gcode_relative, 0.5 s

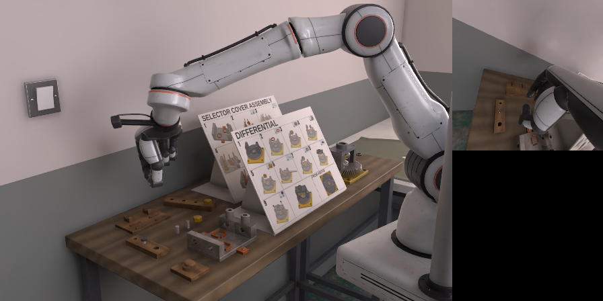R 548 456 1035, 6 -2 -100, 96 -27 6, 9, tips 24 45 154, 25 88 157, 9 62 106, -14 57 94, -30 55 85. Base. Camera -458 970 1457, 77 -57 -29, -60 -80 -2

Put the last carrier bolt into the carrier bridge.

G91 G1 X-1.4 Y0.5 Z-68.2 A0.0 B0.0 C0.0 S8.8
